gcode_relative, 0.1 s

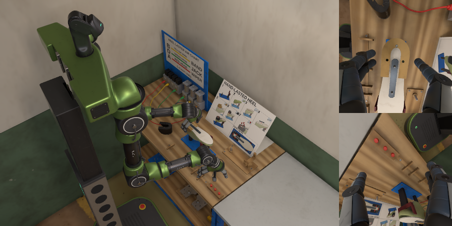R 452 -271 921, 1 21 -98, -82 56 11, 126, tips 0 -75 146, 12 74 146, -12 74 147. L 541 70 951, -4 26 -97, 99 12 -1, 84, tips 0 51 145, 12 -50 147, -12 -50 147. Base. Camera -202 -1108 2506, 32 62 -72, 86 -51 -6

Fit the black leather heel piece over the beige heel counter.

T2 G91 G1 X-0.9 Y2.7 Z12.5 A-0.8 B1.1 C5.0 S84.5
